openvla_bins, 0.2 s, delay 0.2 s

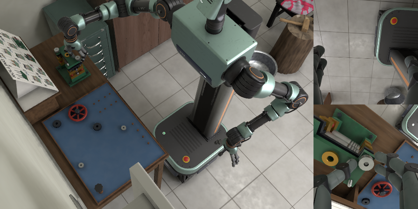R -408 -245 1767, -2 46 89, 96 25 -11, 28, tips 0 -23 146, 12 22 147, -12 22 147. L 366 258 1827, -2 46 89, -62 -70 35, 126, tips 0 75 145, 12 -74 147, -12 -74 147. Base. Camera 2446, 2 -46 -89

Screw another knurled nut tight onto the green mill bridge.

128 128 128 129 105 82 35 128 128 128 128 128 128 128 128 128 128 128 128 128 128 128 255 128 128 128 128 128 128 128 128 128 128 128 128
